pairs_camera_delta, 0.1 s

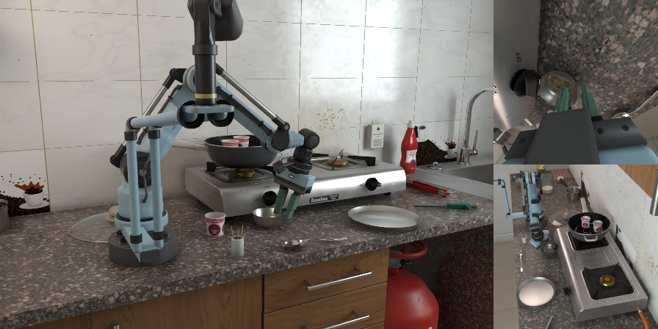R 101 131 1245, -29 93 22, 81 36 -46, 24. Camera 1245, 0 -98 -21

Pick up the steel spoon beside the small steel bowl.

position x=-4 y=+12 z=+3 rotation rx=+0.0 ry=+0.1 rz=+0.0
